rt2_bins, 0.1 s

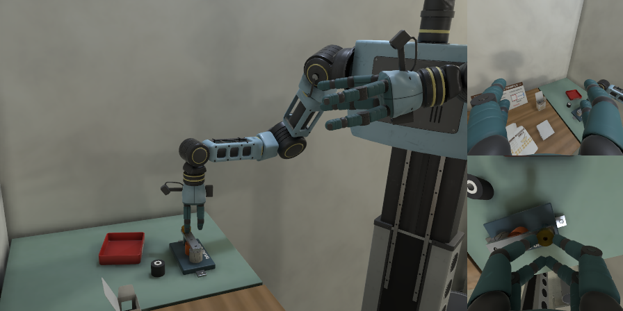R 302 -483 76, 0 0 -100, -66 -75 0, 19, tips 18 -17 131, 19 18 131, -19 6 127, -19 -5 127. L 439 -22 513, 54 -81 -22, -83 -56 3, 112, tips 19 66 131, 19 -66 131, -19 -66 131, -19 66 131. Camera 1020 292 620, -72 -63 -30, -67 74 4

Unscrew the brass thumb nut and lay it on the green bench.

0 127 124 128 127 127 173 247 128 128 128 128 128 128 128 128 128 128 128 128 128 128 128 128 128 128 0 128 128 128 128 128 128 128 128 128 128 128 128
